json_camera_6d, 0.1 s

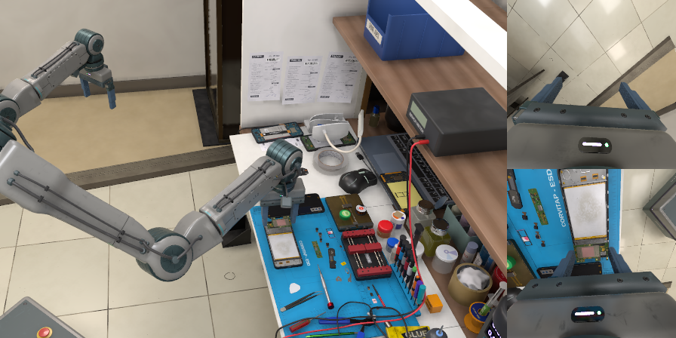R 66 131 1397, -3 76 65, -99 8 -14, 64. L -516 -235 1801, -3 76 65, -83 -38 41, 110. Camera 1040, 3 -76 -65
{"right": {"position": [0.066, 0.131, 1.397], "rotation": [0.158, 0.644, -0.749, -0.987, 0.081, -0.138], "gripper": 0.064}, "left": {"position": [-0.516, -0.235, 1.801], "rotation": [-0.560, 0.523, -0.642, -0.828, -0.384, 0.410], "gripper": 0.110}}

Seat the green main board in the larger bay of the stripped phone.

{"right": {"position": [0.065, 0.131, 1.398], "rotation": [0.166, 0.643, -0.748, -0.986, 0.086, -0.145], "gripper": 0.061}, "left": {"position": [-0.516, -0.235, 1.801], "rotation": [-0.560, 0.524, -0.641, -0.828, -0.383, 0.410], "gripper": 0.110}}
